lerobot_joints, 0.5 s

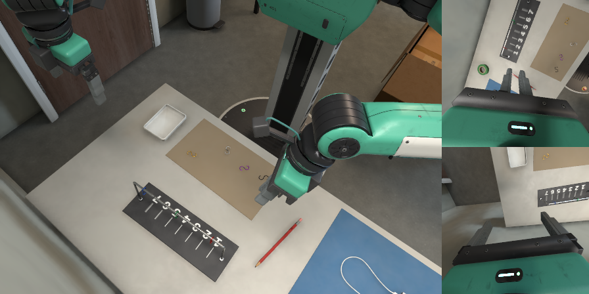R joints 99 41 -89 88 -83 97 -133, 649 -243 306, 0 0 -100, 0 100 0, 110. L joints 100 48 -100 110 -92 65 -19, 609 172 242, 28 -25 -93, -95 -18 -24, 16. Torso joints 639. Camera 873 218 798, -46 -26 -85, -56 83 5
{"right_j1.pos": 99.1, "right_j2.pos": 41.2, "right_j3.pos": -89.1, "right_j4.pos": 87.9, "right_j5.pos": -83.5, "right_j6.pos": 97.0, "right_j7.pos": -132.9, "right_grip.pos": 100, "left_j1.pos": 100.2, "left_j2.pos": 48.3, "left_j3.pos": -100.2, "left_j4.pos": 109.7, "left_j5.pos": -92.3, "left_j6.pos": 64.6, "left_j7.pos": -18.7, "left_grip.pos": 14, "t1.pos": 639.3}

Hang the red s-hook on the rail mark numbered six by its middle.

{"right_j1.pos": 99.0, "right_j2.pos": 41.2, "right_j3.pos": -89.2, "right_j4.pos": 87.9, "right_j5.pos": -83.5, "right_j6.pos": 96.9, "right_j7.pos": -132.9, "right_grip.pos": 100, "left_j1.pos": 97.7, "left_j2.pos": 47.0, "left_j3.pos": -101.8, "left_j4.pos": 112.4, "left_j5.pos": -103.5, "left_j6.pos": 62.0, "left_j7.pos": 11.2, "left_grip.pos": 14, "t1.pos": 639.7}
